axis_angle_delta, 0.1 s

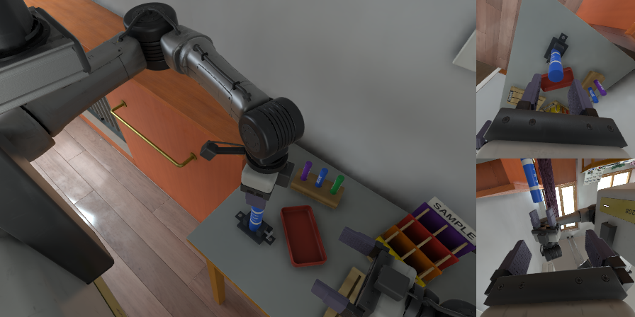R 370 -215 193, -16 98 -9, -99 -16 0, 94. L 390 -35 179, 0 0 -100, 92 39 0, 48. Base. Camera 148 -204 650, 44 43 -79, 72 -70 2

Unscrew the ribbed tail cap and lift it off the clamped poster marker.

right position: 0.0 0.0 0.0; rotation: -0.54 -0.23 0.81 0.1
left position: 0.0 0.0 -0.3; rotation: 0.00 0.00 -1.00 1.5
base: 0.0 0.0 0.0
